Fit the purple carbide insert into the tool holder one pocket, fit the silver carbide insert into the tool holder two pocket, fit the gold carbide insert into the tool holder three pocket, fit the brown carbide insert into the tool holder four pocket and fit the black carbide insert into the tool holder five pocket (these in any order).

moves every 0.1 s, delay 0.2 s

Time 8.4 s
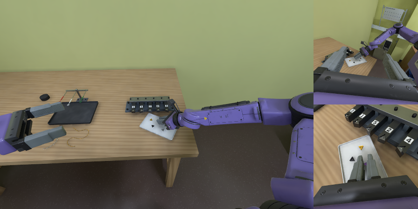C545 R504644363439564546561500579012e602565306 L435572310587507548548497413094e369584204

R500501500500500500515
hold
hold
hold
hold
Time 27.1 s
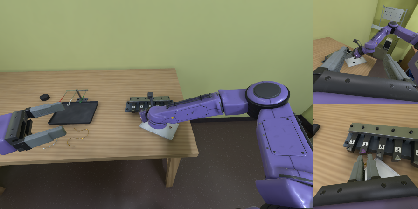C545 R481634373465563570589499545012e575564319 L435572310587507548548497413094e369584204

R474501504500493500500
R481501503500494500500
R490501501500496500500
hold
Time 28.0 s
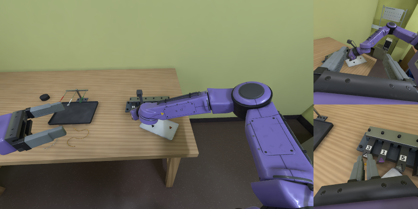C545 R470634374458563566584500554012e568566320 L435572310587507548548497413094e369584204

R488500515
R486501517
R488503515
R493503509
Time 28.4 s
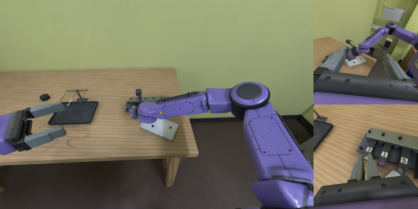C545 R468634377458563566584500554012e565567321 L435572310587507548548497413094e369584204

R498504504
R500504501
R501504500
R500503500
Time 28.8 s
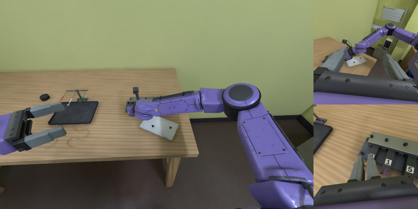C545 R466635380458563566584500554012e563568321 L435572310587507548548497413094e369584204

hold
hold
R500501500500500500510
R500501500499500500507
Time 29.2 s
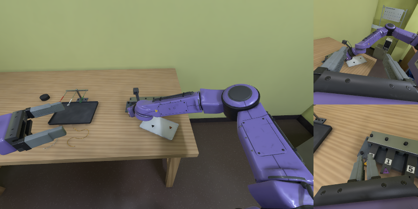C545 R466636381458562566584500554012e562569321 L435572310587507548548497413094e369584204

hold
hold
R500499500
R500495500
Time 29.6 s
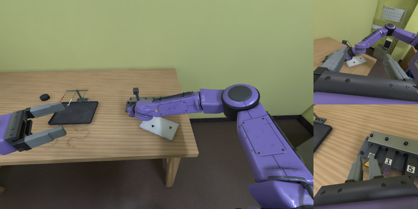C545 R466636381458563566584500554019e562569321 L435572310587507548548497413094e369584204

R498493498
R494493495
R492499493
R493505495
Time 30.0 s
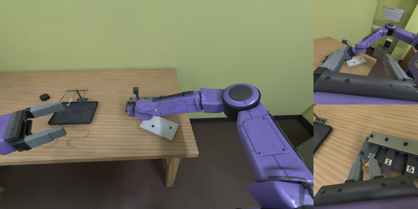C545 R465634380458563566584500554019e562568321 L435572310587507548548497413094e369584204

R496508498
hold
hold
R501502500
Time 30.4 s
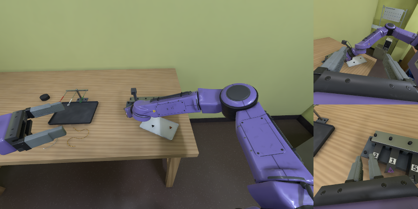C545 R463635379458563566584500554019e561569321 L435572310587507548548497413094e369584204

hold
hold
R501498500500500500511
R502494499500499500500
R508492495500497500500
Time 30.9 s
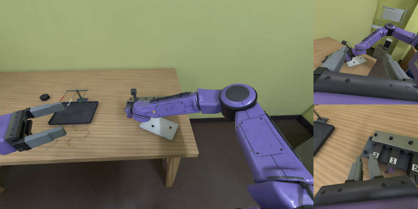C545 R463636379458563566584500554024e561569321 L435572310587507548548497412094e369584204

R517492489500494500500
R531494483499492499500
R543495479499490499500
R550498478499489499500
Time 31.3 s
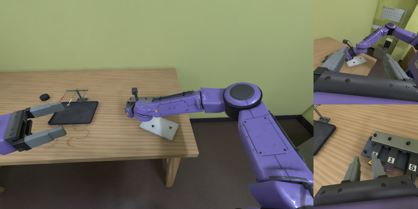C545 R466634377456563565583500556030e564567320 L435572310587507548548497412094e369584204

R553500478499488499500
R554503478498488499500
R554502479498488499500
R555503479498488499500
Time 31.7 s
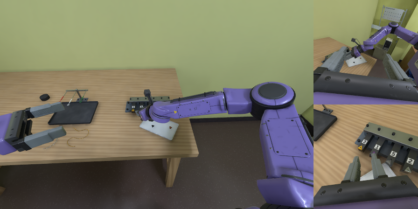C545 R483632369449564557574499567030e587564314 L435572310587507548548497412094e369584204

R554504480499488499500
R554508480499488499500
R550513480499488499500e532486469
R540517483498488499500e516479479
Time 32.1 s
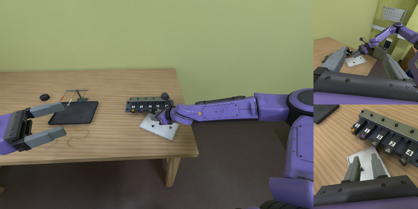C545 R501634362442565549564499577030e605562303 L435572310587507548548497412094e369584204

R528518487498488499500e497471492
R517517492498489499500
R511512497499491499500
R508506500500495499500
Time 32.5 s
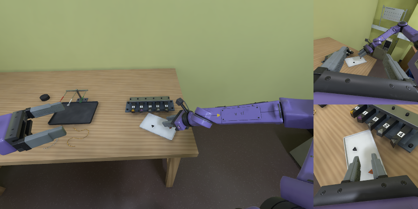C545 R514639356436566539553500585030e607554298 L435572310587507548548497412094e369584204

hold
R502501500
hold
hold
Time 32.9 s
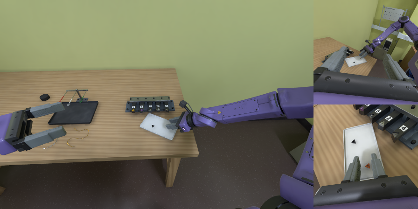C545 R517641356434567535547500588030e602547300 L435572310587507548548497412094e369584204

R499505499500500500492
R500510499
R501511499
R502509500
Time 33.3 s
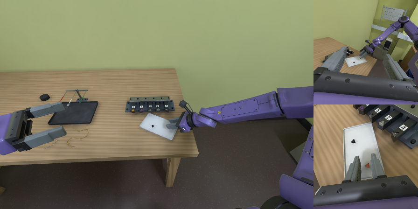C545 R517642356435567535547500588022e602548300 L435572310587507548548497413094e369584204

R501505501
hold
hold
hold
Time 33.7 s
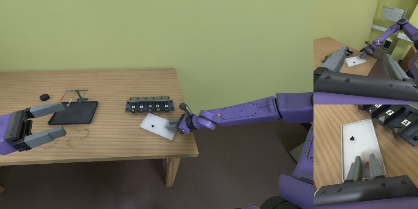C545 R517645356434567535547500588022e604553300 L435572310587507548548497413094e369584204

hold
R500500499500500499478
hold
hold
hold
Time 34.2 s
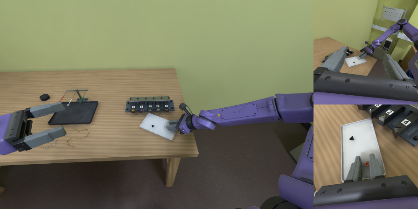C545 R517645356435567535547500588012e605553300 L435572310587507548548497413094e369584204

R500497500
R500493500
R498488501500502501500
R498484501500506500500e523521487
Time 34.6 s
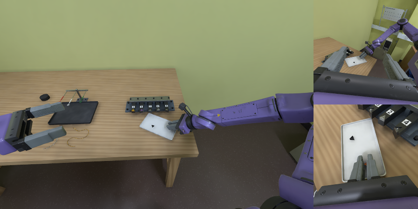C545 R517644356435567535547500588012e604552300 L435572310587507548548497413094e369584204

R499483503500512500500e533540483
R502482506500517500500e531542483
R503482511501521500500
R501484514501523500500
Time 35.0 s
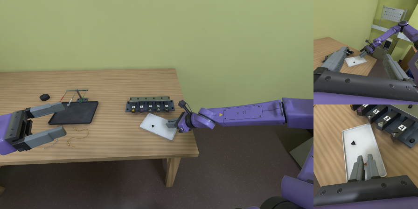C545 R516640356438568540554500584012e610557297 L435572310587507548548497412094e369584204

R498487516501523500500
R498490518500523500500
R498494519500522500500
R498496520500522500500
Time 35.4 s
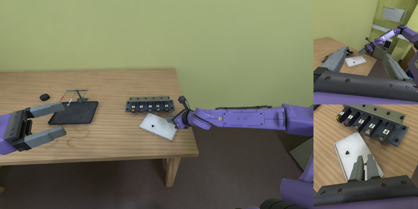C545 R517634361452568556576500565012e613565297 L435572310587507548548497413094e369584204

R497498520501522500500
R497499519501522500500
R497499519501522500500
R498500519500522500500
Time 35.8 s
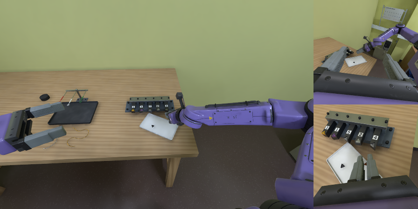C545 R516633368468567567590500543012e605564303 L435572310587507548548497413094e369584204

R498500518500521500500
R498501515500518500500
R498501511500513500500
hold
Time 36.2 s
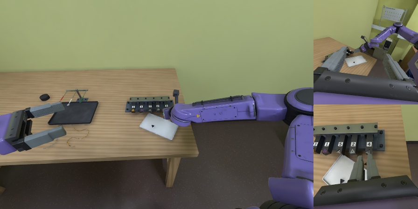C545 R515634374484567572598500522012e598563309 L435572310587507548548497413094e369584204

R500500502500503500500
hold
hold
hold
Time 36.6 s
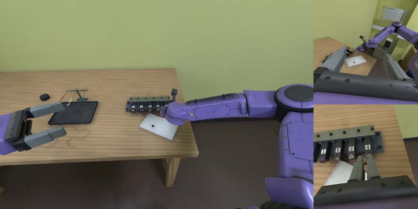C545 R515634376490567573599500513012e593562312 L435572310587507548548497413094e369584204

R496500491
R491502482
R486509471
R484517466
R487523472
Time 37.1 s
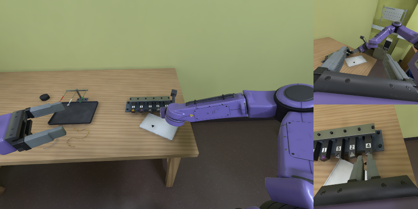C545 R513634372490567573599500513012e591562312 L435572310587507548548497412094e369584204

R492525483500500499500
R497521493
R500516498
R500510499
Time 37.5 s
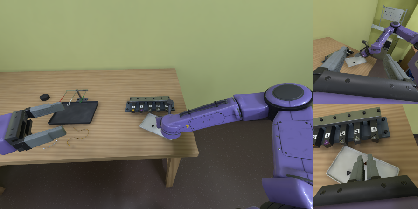C545 R509641364491567573599500513012e587564315 L435572310587507548548497413094e369584204

R500506499
hold
R500501500500500500515
hold
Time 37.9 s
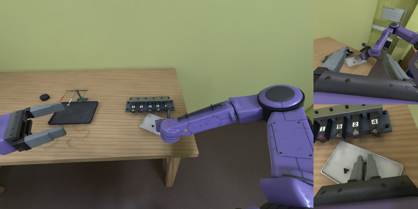C545 R509645364491567573599499513012e586566315 L435572310587507548548497413094e369584204

hold
hold
hold
R500499501
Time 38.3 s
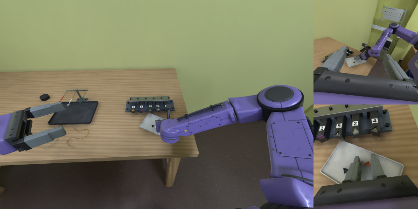C545 R509645364491567573599499513027e586566315 L435572310587507548548497413094e369584204

hold
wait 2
R500500500500500500473
hold
hold
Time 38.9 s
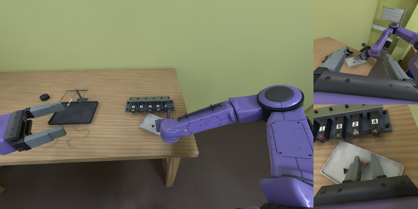C545 R509645364491567573599500513026e586566315 L435572310587507548548497413094e369584204

hold
R500499500
R500495500
R500489501
R501480502
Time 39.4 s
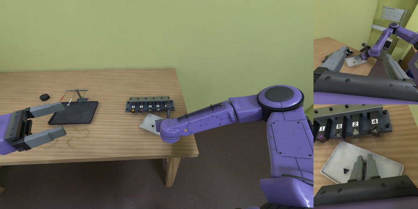C545 R509645364491567573599499513012e586565315 L435572310587507548548497413094e369584204

R502474505
R504473511
R507477517
R509485524
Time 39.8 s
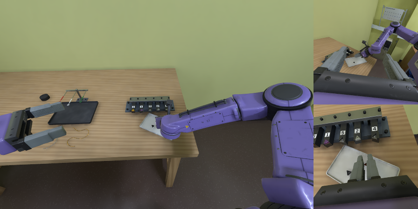C545 R509637365491567573599500513012e588562314 L435572310587507548548497412094e369584204

R510492526
R508498524
R506501517
R503502510
